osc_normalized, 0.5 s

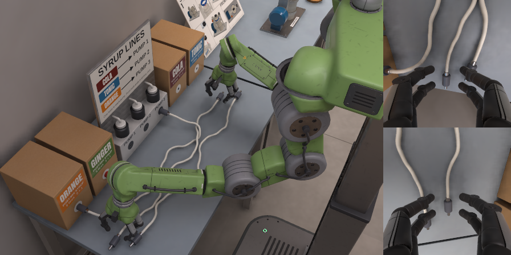R 468 -234 50, 15 -5 -99, 99 1 15, 47, tips 18 -31 147, 18 31 146, -18 32 147, -18 -32 147. L 470 448 49, 13 11 -98, -99 -6 -14, 48, tips 19 32 147, 18 -32 147, -18 -32 147, -18 32 147. Base. Camera -29 907 1198, 33 -59 -74, -88 -48 0

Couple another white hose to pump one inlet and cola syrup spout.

[0.039, -0.011, -0.178, -0.018, 0.190, 0.014, 0.49, 0.000, 0.046, -0.002, 0.000, -0.045, -0.001, 0.000, -0.048, -0.001, 0.000, 0.049, -0.001, 0.031, 0.037, -0.174, -0.087, 0.181, -0.022, 0.64, 0.000, -0.039, -0.001, 0.000, 0.038, 0.000, 0.000, 0.038, -0.001, 0.000, -0.038, -0.001, 0.000, 0.000, 0.000]
